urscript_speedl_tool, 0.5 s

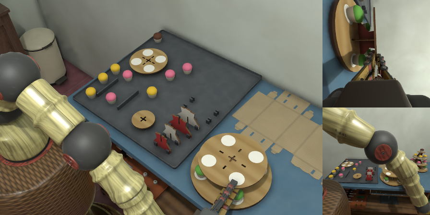R 147 1005 575, 57 3 82, 0 -100 4, 4. Base. Camera 1899, -5 74 67, 100 7 0

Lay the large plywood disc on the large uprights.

speedl(in_tool([-0.001, -0.010, -0.001, -0.06, 0.01, 0.04]), a=5)
rq_move(255)
set_base([0.000, 0.000, 0.000])
